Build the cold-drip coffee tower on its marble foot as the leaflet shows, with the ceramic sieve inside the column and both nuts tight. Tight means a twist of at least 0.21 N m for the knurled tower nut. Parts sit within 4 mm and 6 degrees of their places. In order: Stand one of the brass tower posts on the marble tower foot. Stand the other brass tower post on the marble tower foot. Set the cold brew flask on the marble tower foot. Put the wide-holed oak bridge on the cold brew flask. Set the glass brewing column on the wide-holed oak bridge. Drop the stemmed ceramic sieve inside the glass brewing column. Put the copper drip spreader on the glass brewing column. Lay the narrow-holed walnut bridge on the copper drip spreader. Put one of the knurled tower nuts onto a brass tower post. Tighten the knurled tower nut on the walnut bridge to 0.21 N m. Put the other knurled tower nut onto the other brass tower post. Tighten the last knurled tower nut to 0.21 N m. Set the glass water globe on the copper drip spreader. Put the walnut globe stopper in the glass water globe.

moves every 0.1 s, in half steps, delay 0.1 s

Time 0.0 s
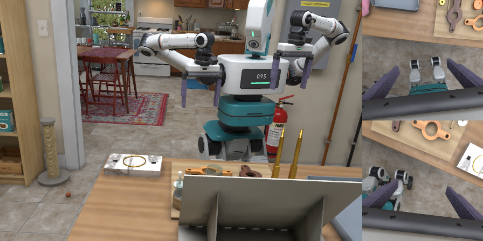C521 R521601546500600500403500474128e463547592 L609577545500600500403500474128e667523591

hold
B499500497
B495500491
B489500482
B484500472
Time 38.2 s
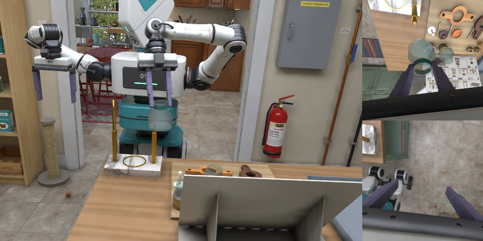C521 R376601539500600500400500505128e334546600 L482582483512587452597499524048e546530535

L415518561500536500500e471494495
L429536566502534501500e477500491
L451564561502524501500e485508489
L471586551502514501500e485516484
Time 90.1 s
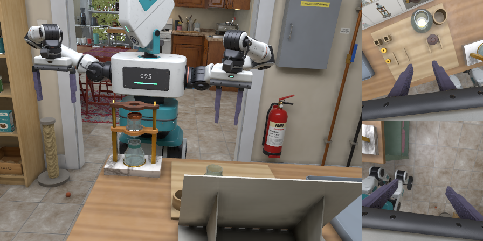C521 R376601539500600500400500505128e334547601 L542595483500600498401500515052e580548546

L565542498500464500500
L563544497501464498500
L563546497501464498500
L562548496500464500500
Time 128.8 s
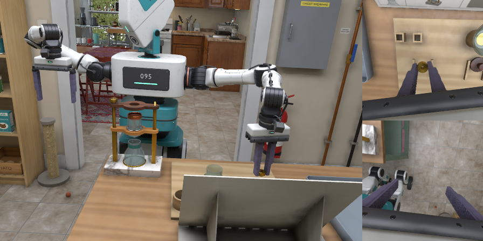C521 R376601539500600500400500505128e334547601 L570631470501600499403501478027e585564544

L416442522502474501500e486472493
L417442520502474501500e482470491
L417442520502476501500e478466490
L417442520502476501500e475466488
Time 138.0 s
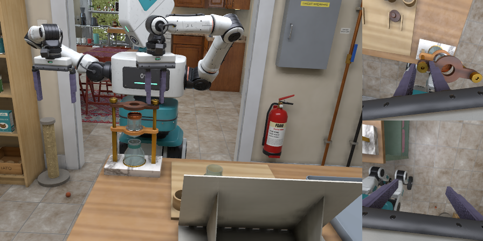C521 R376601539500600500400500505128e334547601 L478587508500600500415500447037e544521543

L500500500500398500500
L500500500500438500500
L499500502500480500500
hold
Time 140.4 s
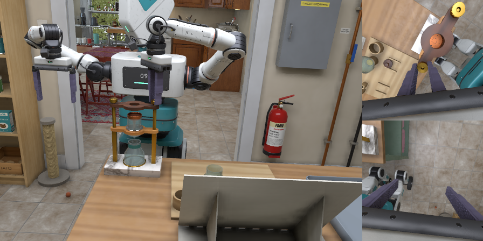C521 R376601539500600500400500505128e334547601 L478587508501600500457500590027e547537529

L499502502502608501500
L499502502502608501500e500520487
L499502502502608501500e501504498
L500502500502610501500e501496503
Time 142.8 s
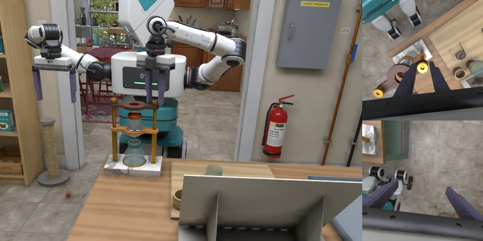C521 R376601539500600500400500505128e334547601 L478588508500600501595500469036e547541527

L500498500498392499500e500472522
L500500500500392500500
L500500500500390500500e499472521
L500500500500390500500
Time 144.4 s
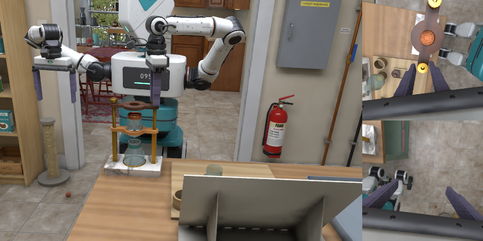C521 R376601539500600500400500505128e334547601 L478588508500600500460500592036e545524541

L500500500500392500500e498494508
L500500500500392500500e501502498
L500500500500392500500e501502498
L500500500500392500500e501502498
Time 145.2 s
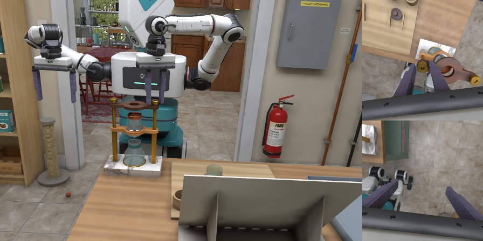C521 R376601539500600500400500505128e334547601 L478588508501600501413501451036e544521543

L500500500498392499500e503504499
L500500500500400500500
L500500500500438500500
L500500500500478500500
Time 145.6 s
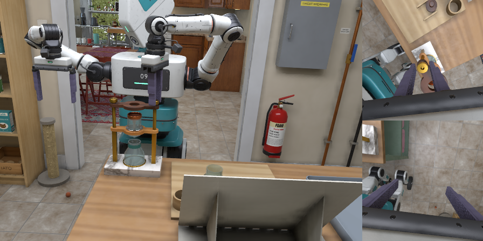C521 R376601539500600500400500505128e334547601 L478588508501600500471501404036e543521544

L500500500
L500500500500500500480
hold
hold
hold
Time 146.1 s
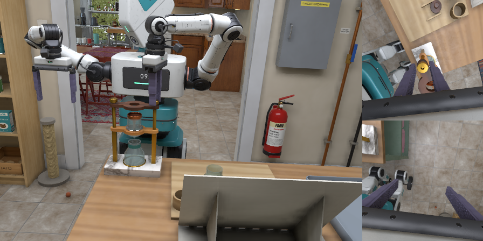C521 R376601539500600500400500505128e334547601 L478588508501600500475501403036e543520544

hold
hold
L500500500500504500500
L500500500500518500500
L500502500500536500500
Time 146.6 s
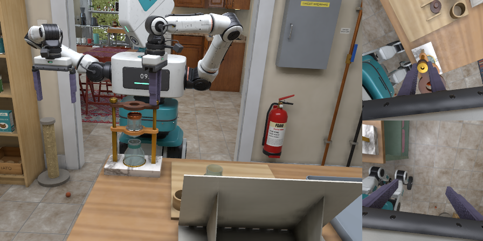C521 R376601539500600500400500505128e334547601 L478588508501600500474500403027e543521544

L500502500500568500500
L500502500499596502500
L500502500501606503500
L500502500502608501500e510528474
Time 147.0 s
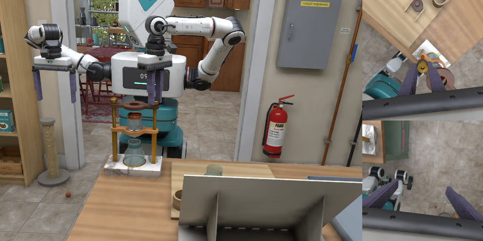C521 R376601539500600500400500505128e334547601 L478588508501600500431500427027e545525540

L500502500502608501500
L500502500502608501500
L500502500502608501500e504528478
L500502500502610501500
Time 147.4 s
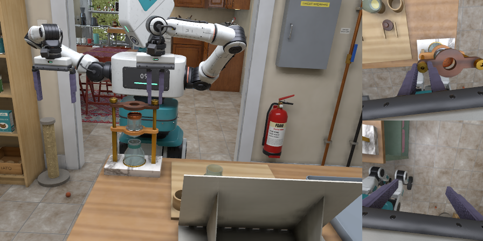C521 R376601539500600500400500505128e334547601 L478588508501600500400501502027e547532534

L500502500502610501500
L500502500502608501500e502526481
L500502500502608501500
L499502502502610501500
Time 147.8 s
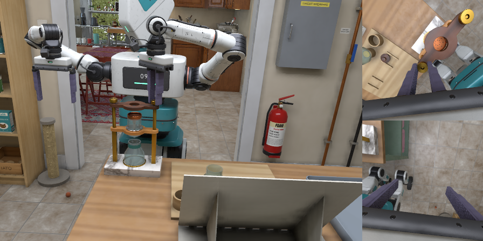C521 R376601539500600500400500505128e334547601 L478588508501600500434500575027e547538529

L499502502502610501500e500514491
L499502502502608501500e501502498
L499502502502608501500e503500499
L500502500502610501500e501502498
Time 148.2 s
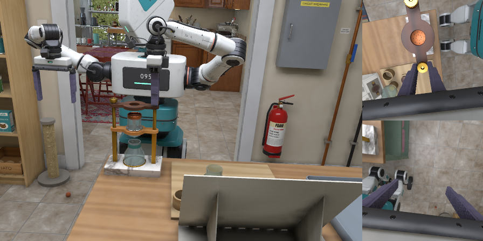C521 R376601539500600500400500505128e334547601 L478588508501600500512500599027e547541527

L500500500502610501500e501498503
L499500502502608501500e499504497
L499500502502608501500e500502500
L500500500502608501500e499504497
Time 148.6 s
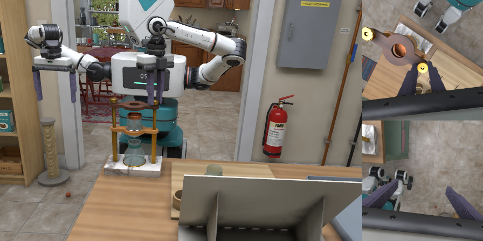C521 R376601539500600500400500505128e334547601 L478588508500600499582500558027e548541527

L500500500502608501500e498500499
L500500500502610501500e500498500
L499500502502610501500e499498502
L499500502500602500510
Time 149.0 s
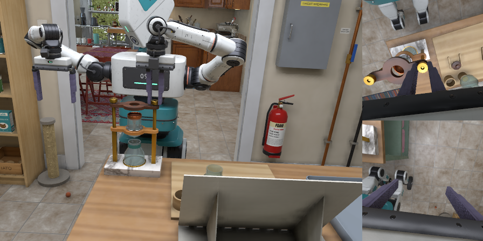C521 R376601539500600500400500505128e334547601 L478588508500600500598500478027e548541527

L500500500500562500500
L500500500502520501500e501500498
hold
L502500501500500500500
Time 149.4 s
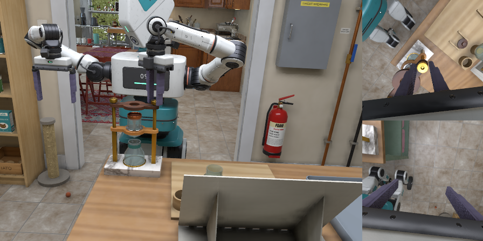C521 R376601539500600500400500505128e334547601 L478588508500600500576500435037e547542526

hold
hold
hold
L498500499500454500500
L498500499500406500500e499478515
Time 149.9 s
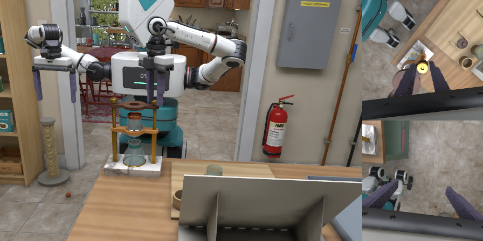C521 R376601539500600500400500505128e334547600 L478588508500600500576500435037e548542526

L500500500498392499500
L502498501500392500500e501472521
L500500500500392500500
L500500500500392500500e497472521
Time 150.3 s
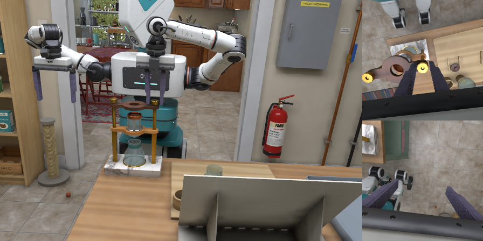C521 R376601539500600500400500505128e334547601 L478588508500600500599500516037e548536531

L500500500501392498500
L500498500501390498500e493470523
L500500500498390499500
L500500500498392499500e494470526
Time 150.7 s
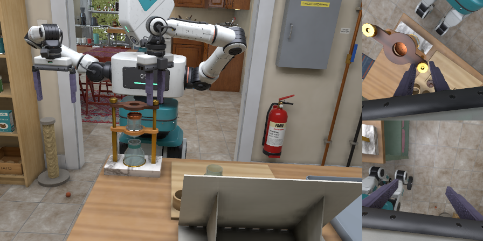C521 R376601539500600500400500505128e334547601 L478588508500600501563499578037e547531534

L500500500500392500500
L500500500500392500500e489470528
L500500500500392500500
L499498502500392500500
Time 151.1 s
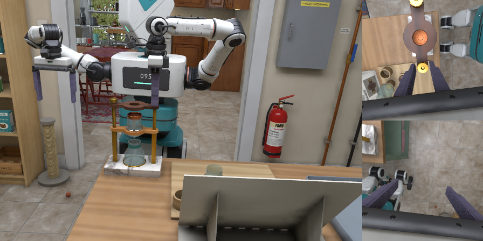C521 R376601539500600500400500505128e334547601 L478588508500600500484500599037e545524540

L500500500500392500500e493490510
L500500500501392498500e496498503
L500500500501392498500e499502497
L500500500500390500500e502502496
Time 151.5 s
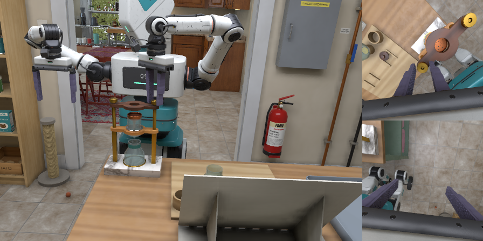C521 R376601539500600500400500505128e334547601 L478588508500600500416500555037e544522543

L500500500500390500500e502500501
L500500500500392500500e499500502
L500500500498392499500e501502498
L500500500498392499500e502502496
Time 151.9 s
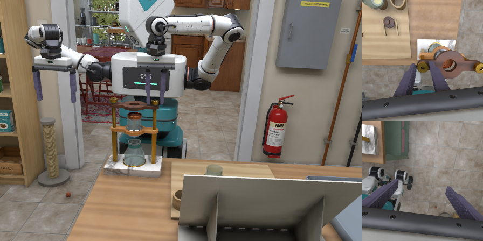C521 R376601539500600500400500505128e334547601 L478588508500600500407500464037e544522543

L500500500500392500500
L500500500500398500500e499498502
L500500500500436500500
hold
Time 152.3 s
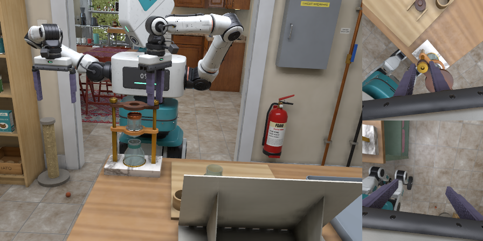C521 R376601539500600500400500505128e334547601 L478588508500600500452500412037e544521544

hold
L500500500500500500479
L500500500
hold
hold
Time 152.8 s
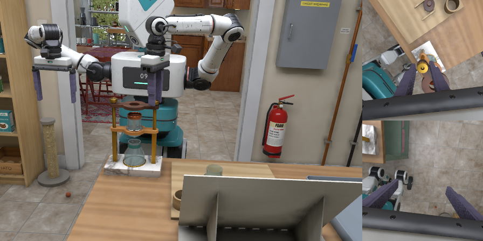C521 R376601539500600500400500505128e334547601 L478588508500600500461500408037e544521543

hold
hold
L500500500500504500500
L500500500500518500500
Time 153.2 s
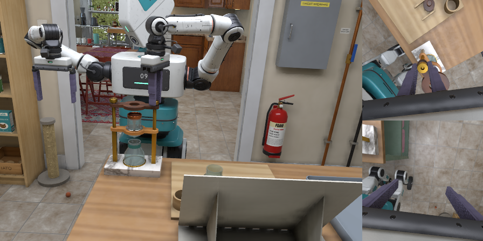C521 R376601539500600500400500505128e334547601 L478588508500600500461500408027e544521543

L500502500500536500500
L500502500500564500500
L500502500500586500500
L500502500502596501500e509526476
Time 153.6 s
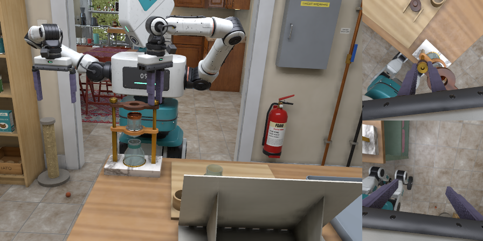C521 R376601539500600500400500505128e334547601 L478588508501600500430500429027e545524541

L500502500502600501500
L500502500502600501500
L500502500502598501500e506526478
L500502500502598501500
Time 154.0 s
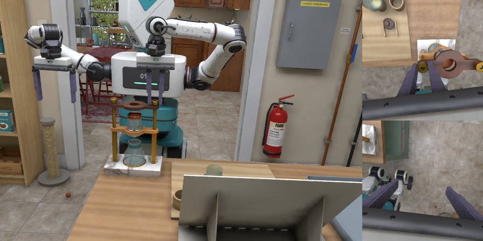C521 R376601539500600500400500505128e334547601 L478588508501600500400501497027e547530535

L500502500500598500500
L500502500501598503500e504524482
L500502500501600503500
L500500500500600500500
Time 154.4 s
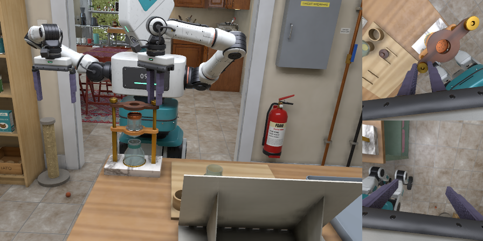C521 R376601539500600500400500505128e334547601 L478588508500600500432500573027e548537530

L500500500500598500500e500524482
L500500500502598501500
L502500501502598501500e501510494
L502500501502600501500e502502501
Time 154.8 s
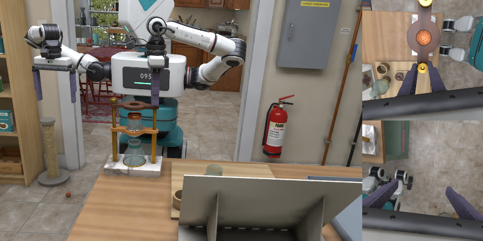C521 R376601539500600500400500505128e334547601 L478588508500600500491500600027e547541527

L502500501500600500500e502500501
L500500500500598500500e500500500
L500500500502598501500e499498502
L500500500502600501500e500500500
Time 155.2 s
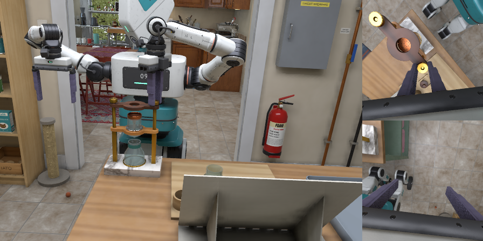C521 R376601539500600500400500505128e334547601 L478588508500600500562500578027e547541527

L500500500500592500500
L500500500500558500500
hold
hold
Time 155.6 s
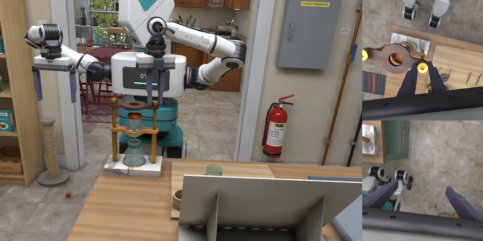C521 R376601539500600500400500505128e334547601 L478588508500600500594500535027e547543526

hold
L499500502500530500500e502486510
L499500502500554500500
L500500500500538500500e502498501
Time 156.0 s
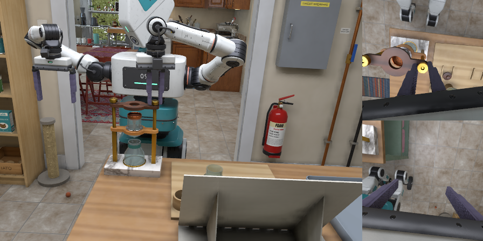C521 R376601539500600500400500505128e334547601 L478588508500600500598500521027e547542526

hold
hold
L500500500500504500500
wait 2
L500500500500502500515
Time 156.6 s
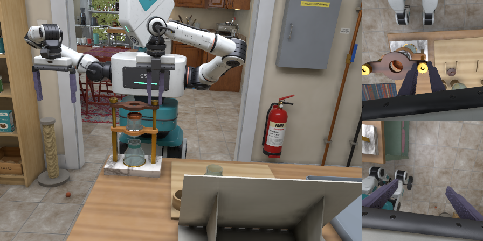C521 R376601539500600500400500505128e334547600 L478588508500600500599500510027e547541526

hold
hold
hold
hold
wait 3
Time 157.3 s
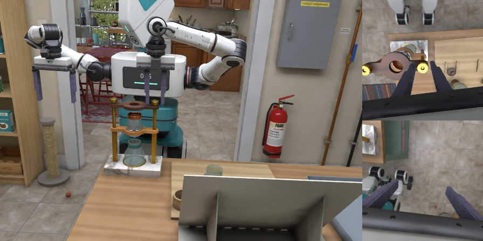C521 R376601539500600500400500505128e334547601 L478588508500600500600500510042e547541526

L500478500e497482512
L502458496e492466521
L511460477494496499500e497470521
L526472450487490498500
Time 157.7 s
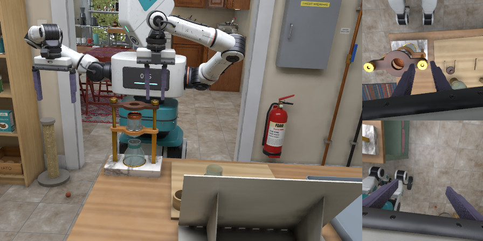C521 R376601539500600500400500505128e334547601 L478582507500600499599500510042e547538529

L543492428486484498500
L554508415486480498500
L559522413487476496500e521514499
L562528417488474497536e521514499
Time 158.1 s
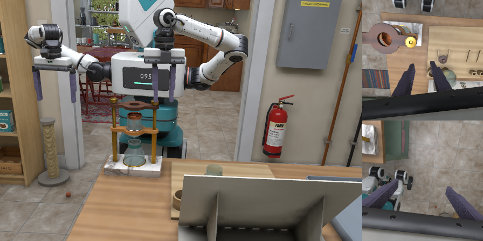C521 R376601539500600500400500505128e334547601 L488582490503599489597500523042e549538530

L564536422490472497500e521518497
L568542426491470496500
L570546432491470496500
L570550436493470497500
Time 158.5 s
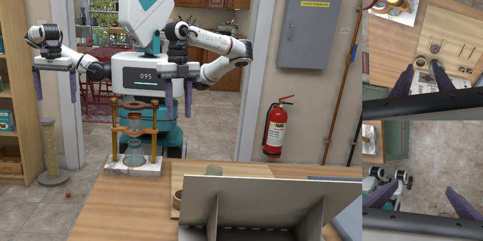C521 R376601539500600500400500505128e334547601 L503590473508598484590499544061e554542529

L571552441493472497500
L571552443493472497500e515522496
L571552443494474495500e509520495
L566548445495478496500
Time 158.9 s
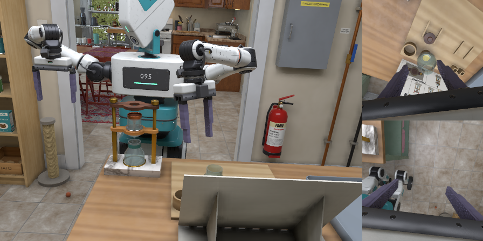C521 R376601539500600500400500505128e334547601 L518601460514597482578500563078e558548527

L548544459497484496500
L528536474496490498500
L512520488496496498500
L504506497
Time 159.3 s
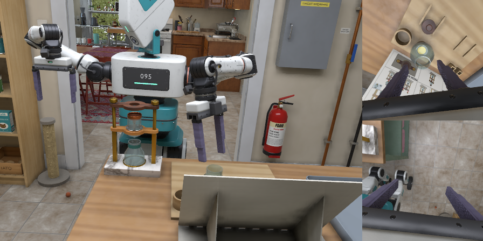C521 R376601539500600500400500505128e334547601 L528611451518597482571500571078e558553525

hold
hold
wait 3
L497500501
hold
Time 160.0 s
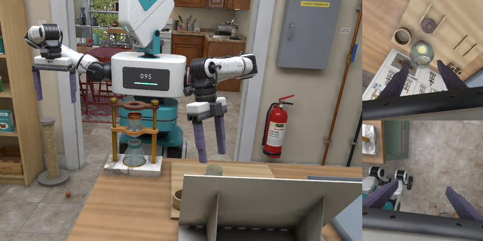C521 R376601539500600500400500505128e334547601 L528611452518597481571500571078e558553525

hold
L500500500
hold
L503508499
L504522495
L508534493
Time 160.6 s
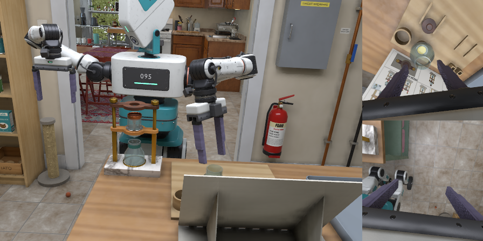C521 R376601539500600500400500505128e334547601 L528612451518597481571500571078e558554525

L509540491
L508540493
L507534495
L506524496500500500466e501504498
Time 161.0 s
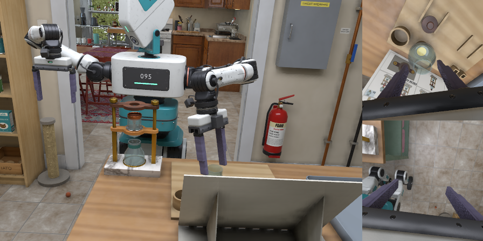C521 R376601539500600500400500505128e334547601 L529620450518597482571500571078e559558524

L504512497
hold
hold
hold
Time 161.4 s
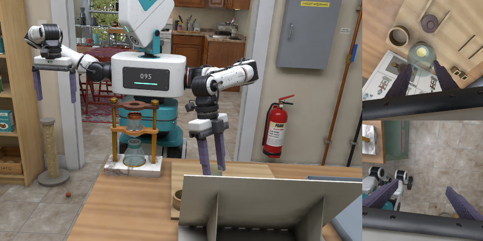C521 R376601539500600500400500505128e334547601 L530623449519597482571500571050e560558524

hold
hold
L500500500500500500492
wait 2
L500478500
L500454500
L498436499500502500500
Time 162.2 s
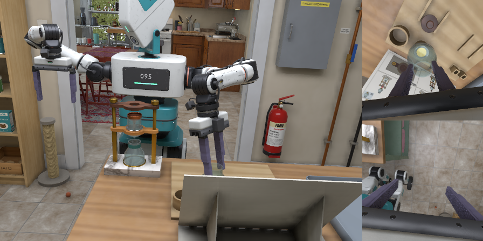C521 R376601539500600500400500505128e334547601 L530620449519597482571500571050e559558524

L496430505500506500500
L479420516500518500500
L461416530500530500500e499458520
L445418540498532499500
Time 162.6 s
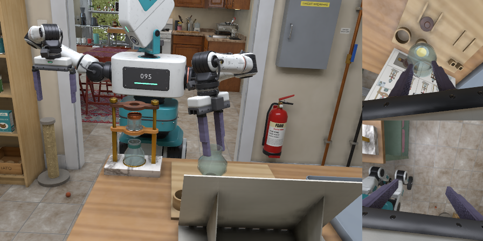C521 R376601539500600500400500505128e334547601 L527604452516597480578500563050e558552525

L436426547500530500500
L432430545502528501500
L428430543502526501500
L427428542500526500500e467462509
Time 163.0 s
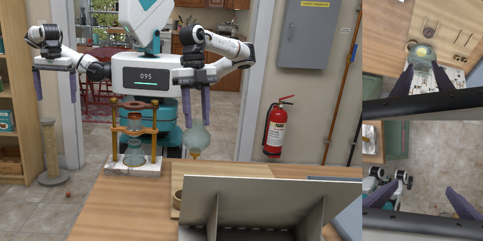C521 R376601539500600500400500505128e334547601 L513587462512597477590500544050e556544529

L427428541500524500500e462460511
L427430541500522500500e458464509
L427432542500522500500e456466508
L427434547500520500500e455464512
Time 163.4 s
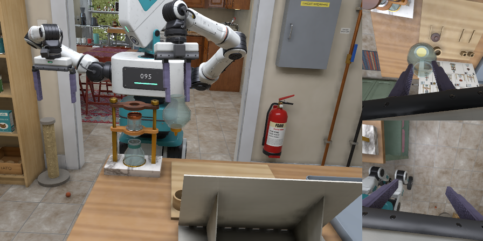C521 R376601539500600500400500505128e334546600 L495570473507597475597499524050e545534531

L425438551500520500500e451456523
L425444555499520502500e453458529
L424450561499518502500e457464526
L426460567500516500500e459462531
